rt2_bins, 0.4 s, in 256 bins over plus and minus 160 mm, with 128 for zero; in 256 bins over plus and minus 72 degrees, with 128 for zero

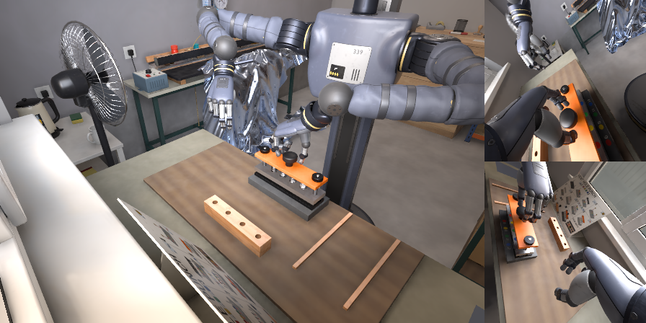R 443 -238 180, 0 1 -100, 87 50 0, 36, tips 15 21 125, 24 72 125, 6 72 125, -10 40 66, -22 40 59. L 461 -9 152, 0 0 -100, 7 100 0, 51, tips 15 -14 125, 24 -80 126, 6 -79 125, -10 -40 66, -21 -39 59. Base. Camera 1083 280 596, -67 -48 -57, -58 81 -1

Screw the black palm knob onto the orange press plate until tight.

0 128 128 128 128 128 128 159 128 128 128 128 128 128 128 128 128 128 128 128 128 128 128 126 129 128 128 128 142 137 128 126 128 128 130 128 128 130 128 128 128 128 128 128 128 128 128 128
